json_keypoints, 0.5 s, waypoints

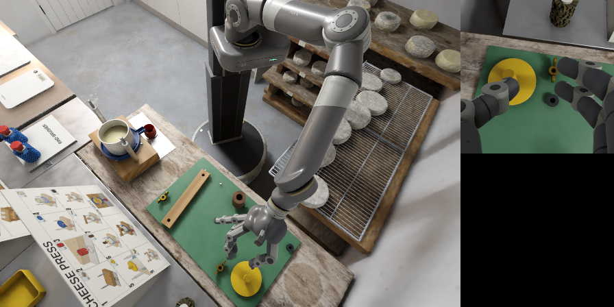R 794 -239 136, 38 -54 -75, -81 -59 1, 42, tips 0 -34 176, 30 31 178, 0 31 178, -30 125 157. Base. Camera 827 -331 856, -44 19 -88, 31 95 5
{"arm": {"points": [748.0, -174.3, 226.0, 819.1, -220.4, 135.5, 769.0, -256.9, 136.0], "thumb": [0.0, -34.0, 176.0], "index": [30.3, 31.0, 178.1], "middle": [0.0, 31.3, 178.1], "ring": [-30.3, 124.9, 156.8]}, "base": [0.0, 0.0, 0.000]}

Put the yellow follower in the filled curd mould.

{"arm": {"points": [788.3, -157.1, 188.2, 864.6, -202.9, 101.8, 815.8, -241.7, 101.8], "thumb": [0.0, -33.9, 176.1], "index": [30.3, 32.0, 178.0], "middle": [0.0, 31.7, 178.2], "ring": [-30.3, 125.2, 156.8]}}
